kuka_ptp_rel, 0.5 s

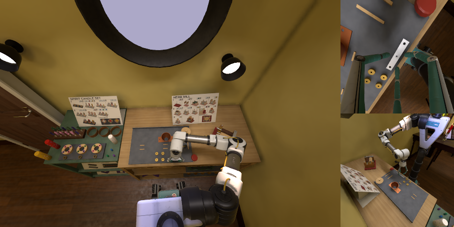R joints 57 40 -87 115 -121 85 79, 336 -74 48, 0 0 -100, -100 4 0, 50, tips 0 -31 200, 27 16 200, -27 16 200. Torso joints 522. Base. Camera 45 -13 1184, 54 -4 -84, -8 -100 0

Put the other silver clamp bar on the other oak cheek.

PTP_REL {A1 -0.77, A2 -0.30, A3 -1.92, A4 -2.04, A5 -1.47, A6 -2.59, A7 -0.45}
GRIP(49.5)
